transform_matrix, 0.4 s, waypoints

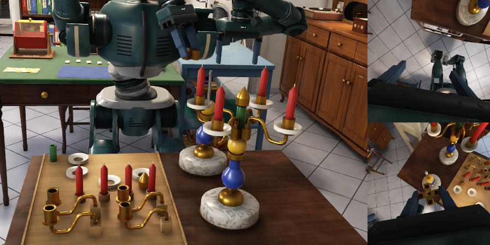R 447 86 316, 36 34 -87, 70 -72 0, 49. L 259 282 253, 0 0 -100, 0 -100 0, 110. Base. Camera 1524 -162 543, -91 21 -36, 19 98 7
right matrix: 0.623 0.697 0.356 0.447 0.606 -0.717 0.344 0.086 0.495 0.001 -0.869 0.316; gripper: 0.049
left matrix: 1.000 0.001 0.000 0.259 0.001 -1.000 0.000 0.282 0.000 0.000 -1.000 0.253; gripper: 0.110
base: 0.000 0.000 0.000

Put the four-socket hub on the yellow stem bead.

right matrix: 0.622 0.697 0.357 0.493 0.606 -0.717 0.344 0.128 0.496 0.002 -0.868 0.311; gripper: 0.039
left matrix: 1.000 0.001 0.000 0.259 0.001 -1.000 0.000 0.282 0.000 0.000 -1.000 0.252
